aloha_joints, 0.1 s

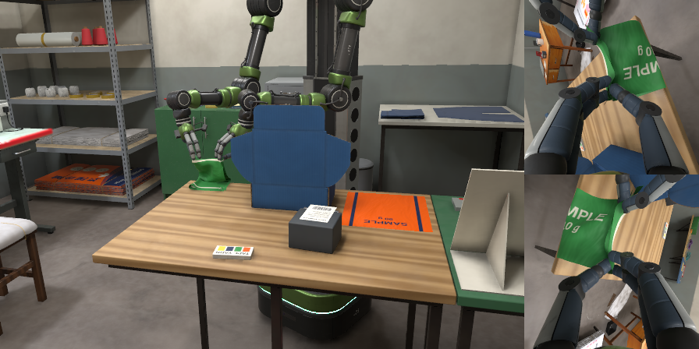R joints 5 14 81 9 -99 -68, 578 -146 909, 24 70 -68, 37 58 73, 0, tips 0 -7 146, 12 4 148, -12 5 148. L joints -34 4 94 4 -89 21, 526 -59 911, 69 -25 -68, -68 8 -73, 0, tips 0 5 147, 12 -8 148, -12 -8 148. Torso joints 734. Base. Camera 1620 1170 1344, -70 -65 -30, -68 74 -2
[-0.597, 0.069, 1.638, 0.063, -1.550, 0.373, 0.00, 0.000, 0.005, 0.147, 0.012, -0.008, 0.148, -0.012, -0.008, 0.148, 0.083, 0.240, 1.416, 0.159, -1.721, -1.183, 0.00, 0.000, -0.007, 0.146, 0.012, 0.004, 0.148, -0.012, 0.005, 0.148, 0.734, 0.000, 0.000, 0.000]

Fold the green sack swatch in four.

[-0.486, 0.153, 1.445, 0.175, -1.564, 0.254, 0.00, 0.000, -0.012, 0.138, 0.012, 0.006, 0.142, -0.012, 0.006, 0.142, 0.001, 0.395, 1.105, 0.053, -1.667, -1.169, 0.00, 0.000, 0.009, 0.139, 0.012, -0.010, 0.141, -0.012, -0.008, 0.142, 0.734, 0.000, 0.000, 0.000]
